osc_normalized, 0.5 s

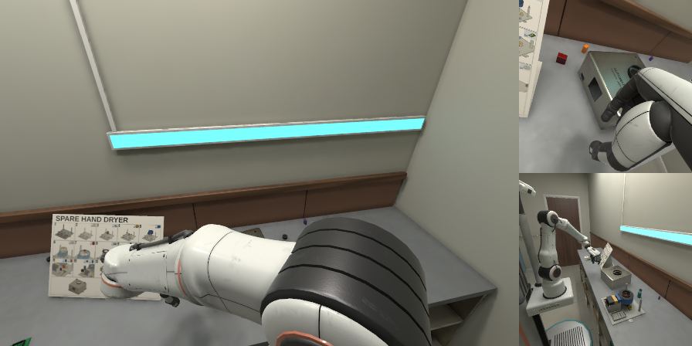R 480 259 159, 1 8 -100, 75 -66 -4, 23, tips 21 36 177, 22 97 178, 9 62 105, -14 57 94, -30 55 85. Base. Camera 29 136 776, 86 -21 -47, -24 -97 0

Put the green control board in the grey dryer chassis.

[0.040, 0.746, 0.014, 0.027, -0.035, 0.332, 0.67, 0.000, 0.000, 0.000, 0.000, 0.000, 0.000, 0.000, 0.000, 0.000, 0.000, 0.000, 0.000, 0.000, 0.000, 0.000, 0.000, 0.000, 0.000]
